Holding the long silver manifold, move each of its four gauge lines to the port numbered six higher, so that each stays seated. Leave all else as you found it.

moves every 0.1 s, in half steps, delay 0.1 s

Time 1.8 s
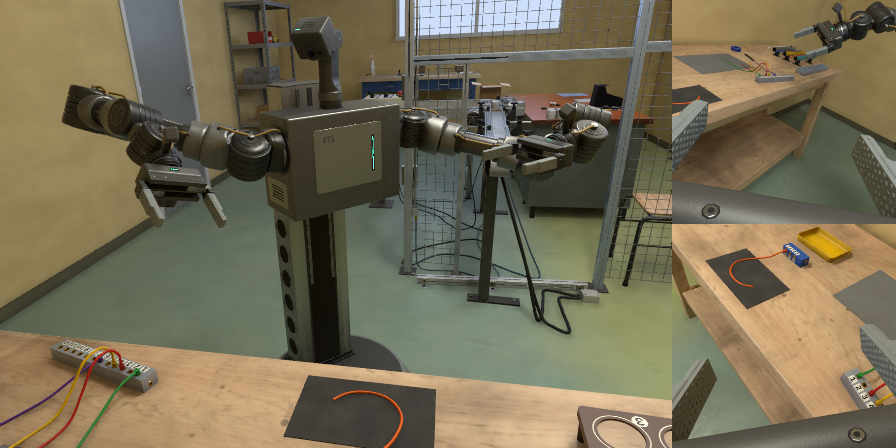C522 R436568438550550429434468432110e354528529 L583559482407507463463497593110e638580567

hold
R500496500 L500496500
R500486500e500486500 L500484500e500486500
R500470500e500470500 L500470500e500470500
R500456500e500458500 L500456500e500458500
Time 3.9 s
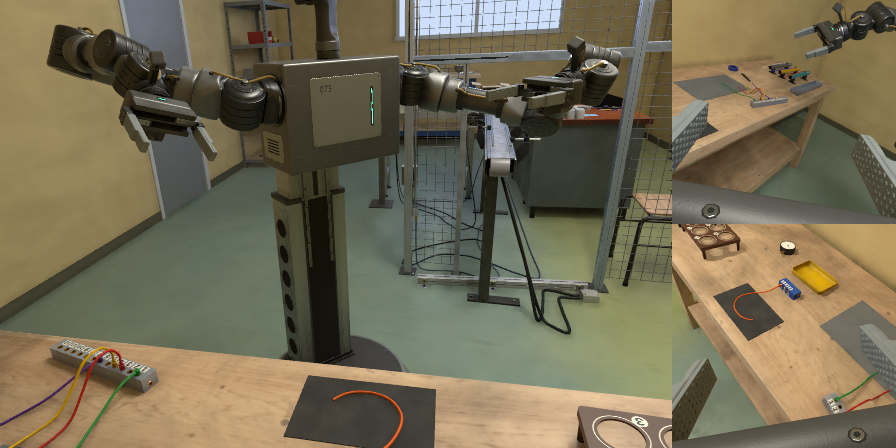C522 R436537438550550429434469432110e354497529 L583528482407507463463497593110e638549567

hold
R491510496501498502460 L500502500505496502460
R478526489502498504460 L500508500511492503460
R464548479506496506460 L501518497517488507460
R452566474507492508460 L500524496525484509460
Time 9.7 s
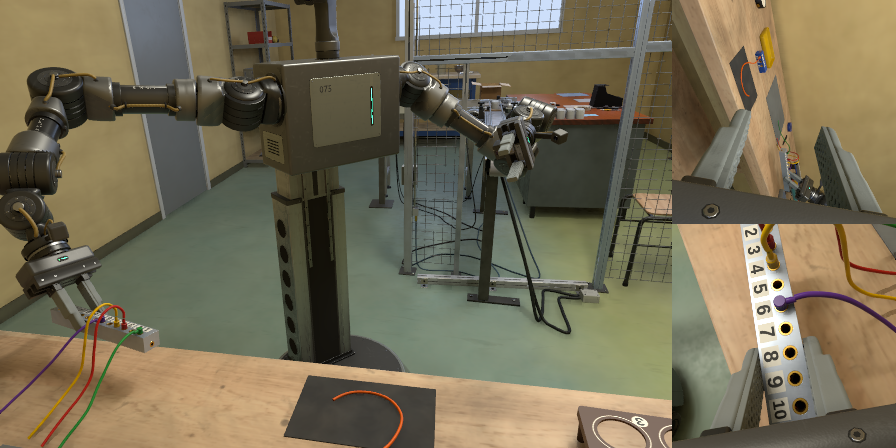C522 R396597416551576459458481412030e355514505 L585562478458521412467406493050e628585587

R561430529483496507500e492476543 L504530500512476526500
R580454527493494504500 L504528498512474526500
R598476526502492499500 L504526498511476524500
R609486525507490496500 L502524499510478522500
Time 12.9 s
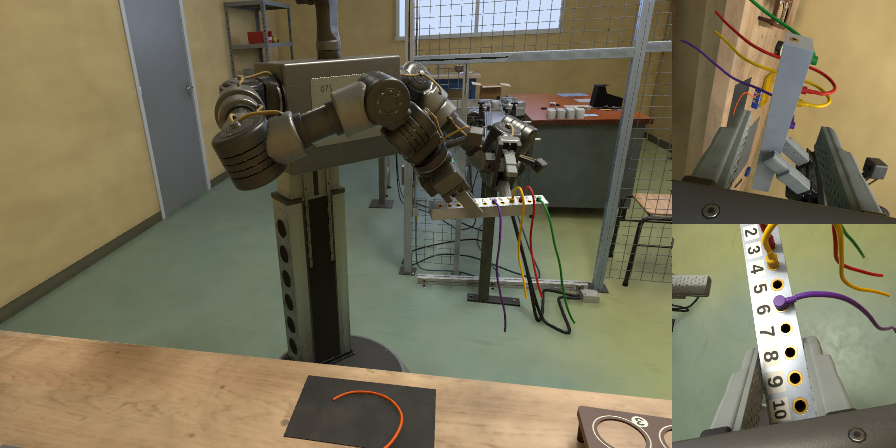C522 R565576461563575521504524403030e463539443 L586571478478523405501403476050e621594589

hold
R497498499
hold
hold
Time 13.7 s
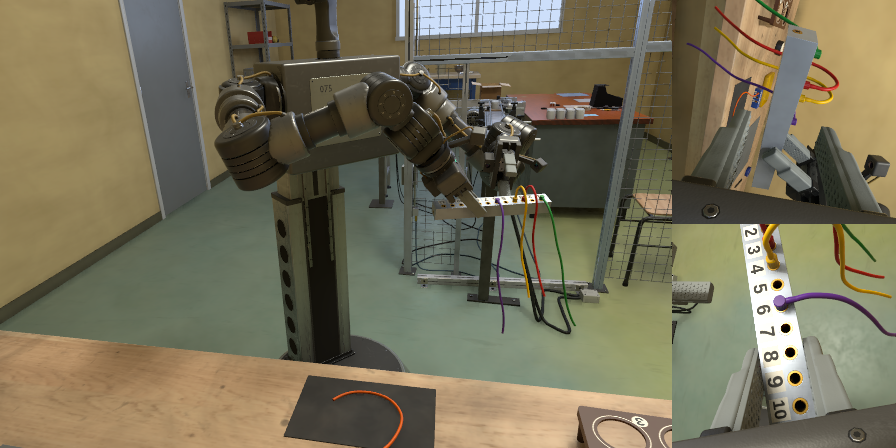C522 R566576461563575521504524403030e464540443 L586571478478523405501403476050e621594589

hold
hold
hold
hold
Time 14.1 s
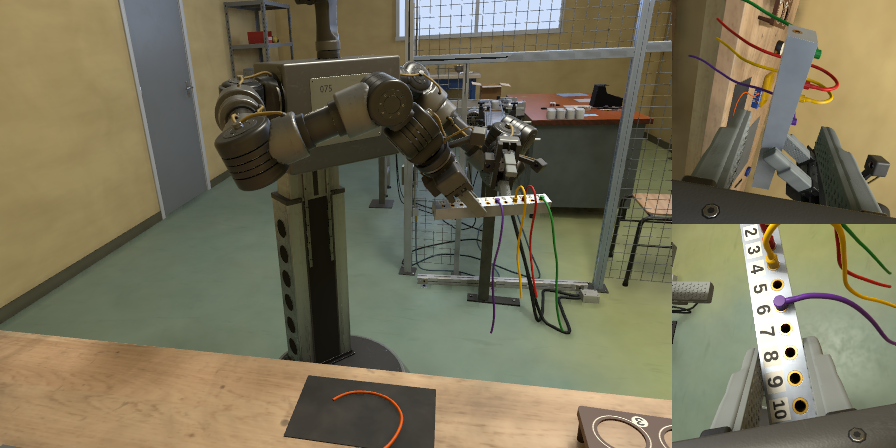C522 R566576461563575521504524403030e464540443 L586571478478523405501403476050e621594589

hold
hold
hold
hold
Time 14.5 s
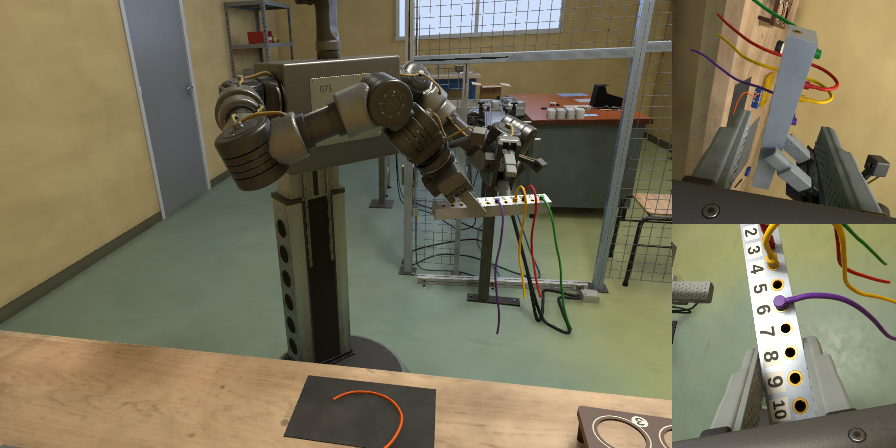C522 R566576461563575521504524403030e464540443 L586571478478523405501403476050e621594589

hold
L497500490
L495504478
L490508460501500497500
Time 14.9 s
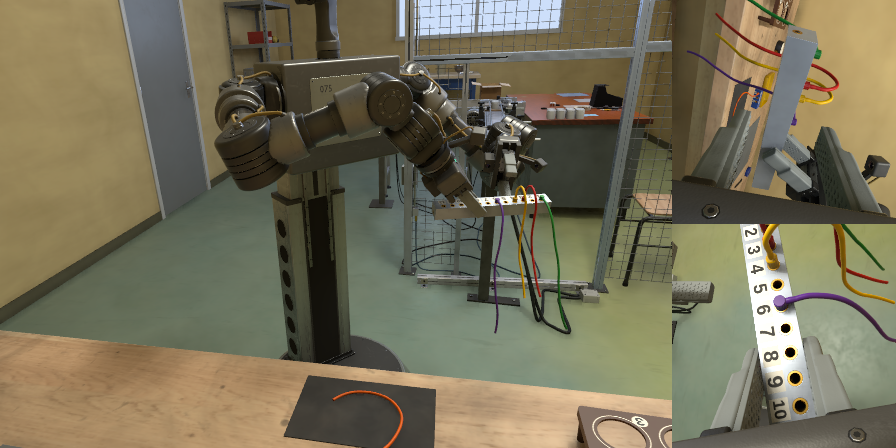C522 R566576461563575521504524403030e464540443 L586571477478523405501403476050e621594588

L489512449
L489510449
L489510458
L494506472
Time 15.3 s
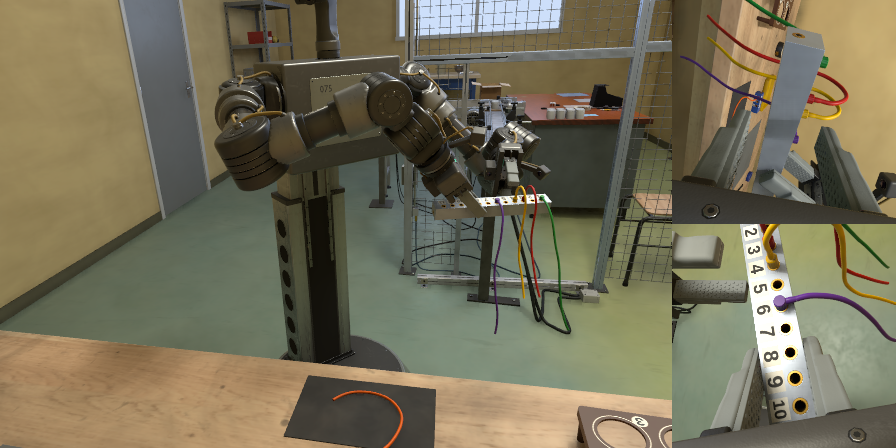C522 R566576461563575521504524403030e464540443 L583574466478524405500403475050e615596578

L495504482
hold
hold
hold
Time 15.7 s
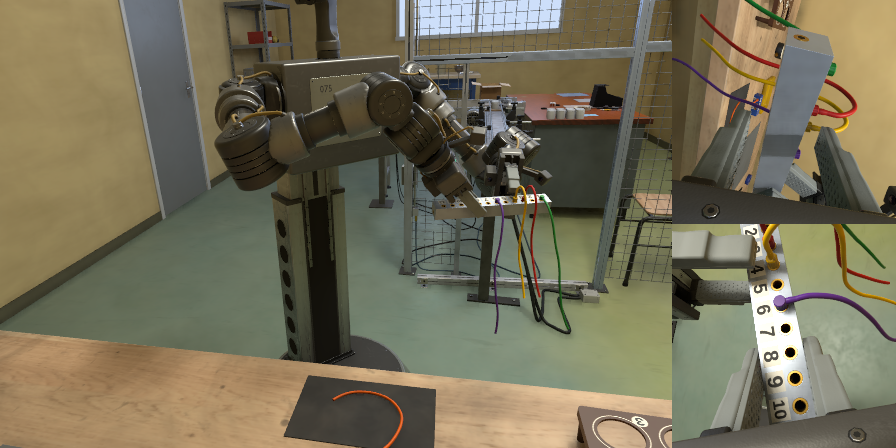C522 R566576461563575521504524403030e464540443 L582575463478524405500403475050e614596576

L501500502500500500460
L500500500500500500460
L500498500500500500460
L498498501500500500460
L498498501499500498467
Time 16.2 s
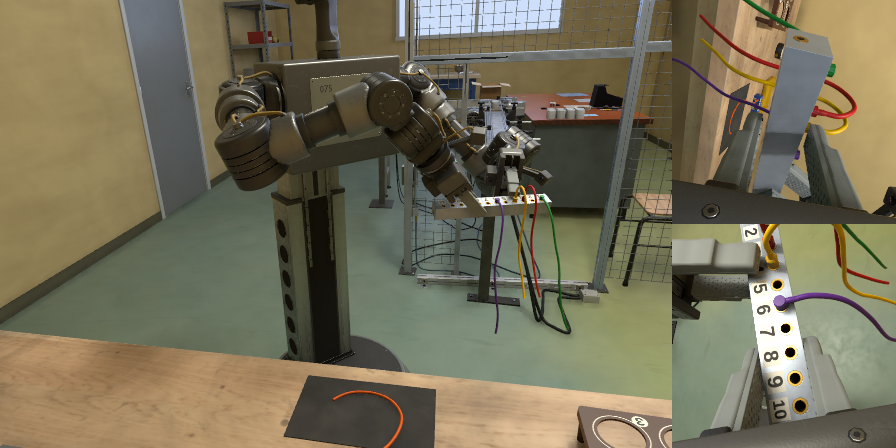C522 R566576461563575521504524403030e464540443 L583575462478524405500403475026e614596576

R498498501500500500500
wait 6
L499498503
hold
hold
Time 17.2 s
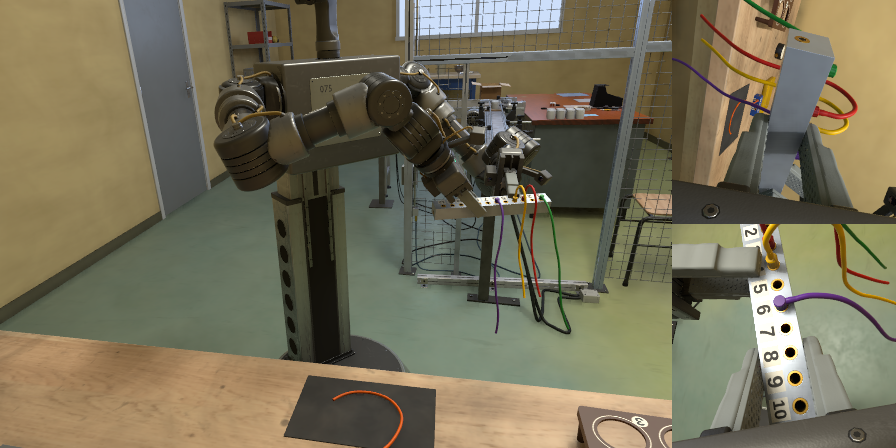C522 R566576461563574521505524403030e464540443 L582575463479524405500403476024e614596576

R500498500
hold
R500500500501502502520
hold
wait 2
